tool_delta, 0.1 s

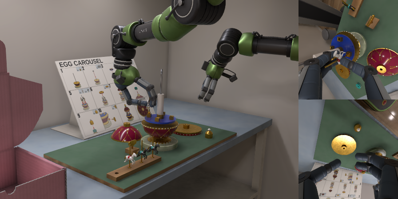R 199 279 1258, -34 94 3, -8 0 -100, 30, tips 0 -24 130, 12 23 131, -12 23 131. L -9 283 1140, 55 82 -16, -79 57 23, 3, tips 0 -10 134, 12 -30 147, -12 -29 147. Base. Camera 422, 1 22 98, 100 -3 0

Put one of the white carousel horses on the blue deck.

R500500500500500500499t500500500i500500500m500500500 L500502504500500500497t500495497i500511497m500510497 B500500500
